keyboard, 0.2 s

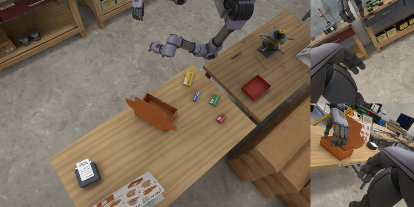R -47 1064 1205, 16 95 -27, -22 -24 -95, 46, tips 15 16 124, 23 77 126, 5 77 125, -14 77 122, -35 78 110. L 80 1123 941, 3 97 24, 64 17 -75, 72, tips 15 -3 125, 24 -91 126, 5 -91 125, -15 -91 122, -37 -89 109. Base. Camera 2190, 4 90 43, 100 -5 0

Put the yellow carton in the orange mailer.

L> d39 f24 s7 k2 q5 l1 z7 little -1 -3 -1
